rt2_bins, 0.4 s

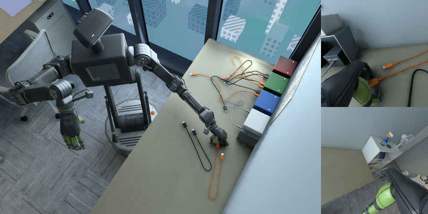R 501 -50 525, 0 0 -100, 100 0 0, 96, tips 15 -12 123, 21 106 124, 4 106 125, -13 107 122, -28 104 102. L 469 594 -4, 43 -17 -89, -35 -94 1, 17, tips 17 -24 106, 17 -70 107, 6 -44 74, -10 -40 66, -21 -39 59. Base. Camera 924 322 1526, -45 -3 -89, 10 99 -8

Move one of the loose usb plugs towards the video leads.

0 128 128 128 128 128 128 0 128 128 128 128 128 128 128 128 128 128 128 128 128 128 128 128 128 131 129 129 132 229 129 124 128 128 134 128 128 128 128 128 128 128 128 128 128 128 128 128
